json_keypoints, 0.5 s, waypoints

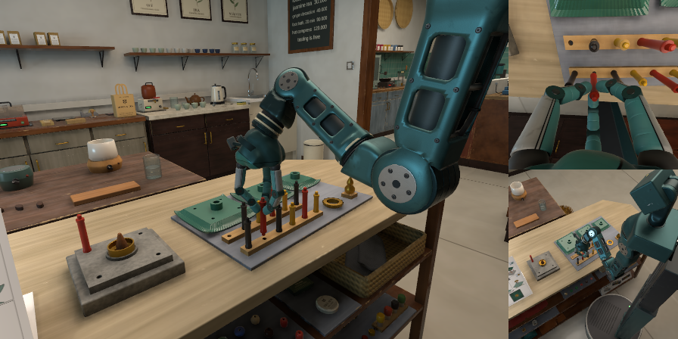R 391 -102 97, 0 0 -100, -81 -58 0, 9, tips 0 -12 152, 12 7 152, -11 6 152. Base. Camera 164 429 360, 40 -87 -30, -91 -40 -4
{"arm": {"points": [390.7, -102.6, 217.2, 402.6, -93.9, 97.3, 379.0, -110.8, 97.2], "thumb": [0.0, -11.5, 151.7], "index": [12.2, 7.0, 151.9], "middle": [-11.0, 6.4, 152.1]}, "base": [0.0, 0.0, 0.000]}

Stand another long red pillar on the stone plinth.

{"arm": {"points": [466.7, -38.3, 261.8, 474.9, -32.3, 141.8, 458.6, -43.9, 141.8], "thumb": [0.0, -2.5, 147.0], "index": [0.0, 0.0, 144.7], "middle": [1.5, -0.6, 144.4]}, "base": [-0.2, 0.0, 0.000]}
